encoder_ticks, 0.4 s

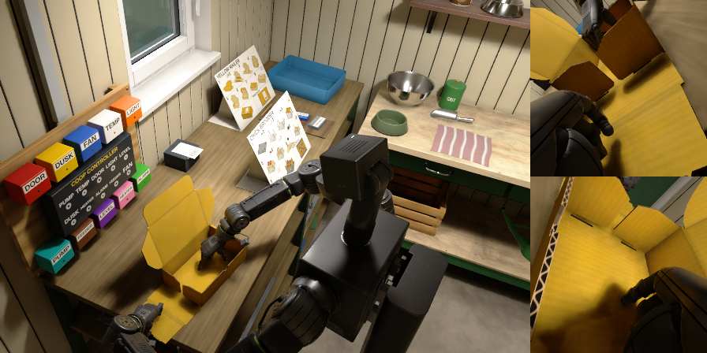R joints 67 32 -97 90 70 -34 0, 508 -25 11, 1 1 -100, 46 89 1, 61, tips 12 -11 103, 13 86 104, 5 37 62, -8 33 56, -18 32 50. L joints 27 47 -34 78 100 -64 -75, 502 252 5, 6 -20 -98, -27 94 -21, 33, tips 11 -7 92, 13 -69 92, 5 -37 62, -8 -34 55, -18 -33 50. Torso joints 796. Base. Camera -115 712 1210, 39 -66 -64, -83 -55 6
2811,2416,950,3075,2843,1660,2042,61,12,-11,103,13,86,104,5,37,62,-8,33,56,-18,32,50,2355,2577,1663,2934,3183,1317,1193,33,11,-7,92,13,-69,92,5,-37,62,-8,-34,55,-18,-33,50,796,0,0,2048

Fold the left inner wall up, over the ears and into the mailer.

2805,2410,945,3061,2850,1663,2032,45,14,2,106,14,75,107,5,37,62,-8,33,56,-18,32,51,2369,2590,1663,2988,3172,1313,1255,19,12,-10,90,13,-69,91,5,-37,62,-8,-34,55,-18,-33,50,795,0,0,2048
